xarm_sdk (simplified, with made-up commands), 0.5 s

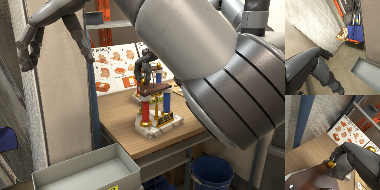R 487 -36 196, 0 -2 -100, 99 -16 1, 29, tips 17 23 123, 25 68 124, 6 68 124, -14 42 56. L 291 441 408, 0 -1 -100, -64 -77 1, 96, tips 17 13 122, 29 -106 123, 6 -107 125, -18 -107 121. Base. Camera -139 667 509, 62 -69 -38, -75 -66 -3
right.set_servo_cartesian([486.7, -36.2, 195.7, 179.6, 0.8, 80.7])
right.set_gripper_position(253)
right.move_thumb(16.5, 22.9, 123.3)
right.move_index(25.4, 68.1, 124.2)
right.move_middle(5.6, 67.9, 123.7)
right.move_ring(-13.5, 42.4, 56.4)
left.set_servo_cartesian([291.4, 440.9, 407.9, 179.6, -0.6, -39.7])
left.set_gripper_position(850)
left.move_thumb(16.9, 12.7, 121.9)
left.move_index(29.1, -106.0, 123.5)
left.move_middle(5.6, -106.9, 124.6)
left.move_ring(-18.0, -107.0, 121.0)
base.move(0.0, 0.0, 0.0)

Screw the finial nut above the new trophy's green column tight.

right.set_servo_cartesian([485.7, -36.1, 194.8, 180.0, 0.4, 135.5])
right.set_gripper_position(275)
right.move_thumb(16.5, 22.7, 124.0)
right.move_index(25.5, 69.8, 124.7)
right.move_middle(5.6, 70.5, 124.4)
right.move_ring(-13.2, 40.4, 66.1)
left.set_servo_cartesian([291.5, 441.2, 407.9, 179.7, -0.6, -39.7])
base.move(0.1, 0.0, 0.0)
